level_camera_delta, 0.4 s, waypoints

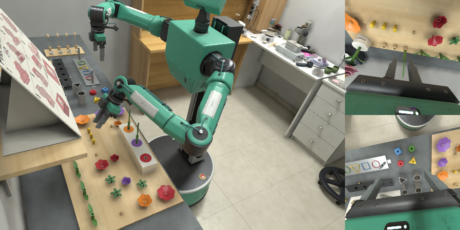R -302 654 1288, 0 100 0, 49 0 -87, 110. L -210 751 840, -49 83 -28, 49 -1 -87, 28. Base. Camera 922, 9 62 78, 99 -15 0

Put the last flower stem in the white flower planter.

R500500500 L416572431500500501500 B500500500
